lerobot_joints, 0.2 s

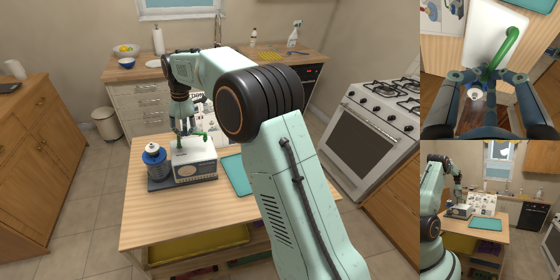R joints -7 34 67 -1 74 -153, 590 76 251, 0 0 -100, -95 33 0, 7, tips 0 -16 147, 5 7 143, -6 7 144. Torso joints 305. Base. Camera 48 180 704, 69 -27 -67, -36 -93 0
{"j1.pos": -7.4, "j2.pos": 33.5, "j3.pos": 66.6, "j4.pos": -0.7, "j5.pos": 74.1, "j6.pos": -153.4, "grip.pos": 5, "thumb_x.pos": 0.0, "thumb_y.pos": -16.5, "thumb_z.pos": 146.7, "index_x.pos": 5.4, "index_y.pos": 6.8, "index_z.pos": 143.1, "middle_x.pos": -5.9, "middle_y.pos": 7.0, "middle_z.pos": 143.9, "t1.pos": 305.3, "forward.pos": 0.0, "left.pos": 0.0, "turn_left.pos": 0.0}

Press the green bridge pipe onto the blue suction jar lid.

{"j1.pos": -7.7, "j2.pos": 33.3, "j3.pos": 64.7, "j4.pos": -0.7, "j5.pos": 76.4, "j6.pos": -153.2, "grip.pos": 4, "thumb_x.pos": 0.0, "thumb_y.pos": 5.5, "thumb_z.pos": 134.6, "index_x.pos": -11.5, "index_y.pos": -6.6, "index_z.pos": 129.0, "middle_x.pos": 12.0, "middle_y.pos": -6.9, "middle_z.pos": 129.9, "t1.pos": 305.3, "forward.pos": 0.0, "left.pos": 0.0, "turn_left.pos": 0.0}
